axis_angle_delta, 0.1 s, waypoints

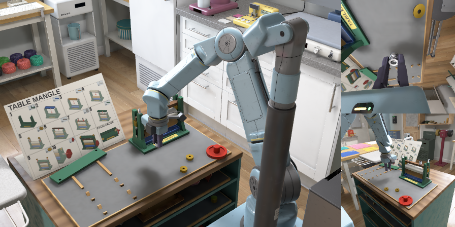R 520 60 128, 0 0 -100, -100 0 0, 18. Base. Camera -482 772 1005, 68 -52 -52, -61 -79 -2

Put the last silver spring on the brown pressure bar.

position: 4.7 -3.7 4.0; rotation: -0.81 0.55 0.21 0.2; gripper: 1.6
base: 0.0 0.1 0.0
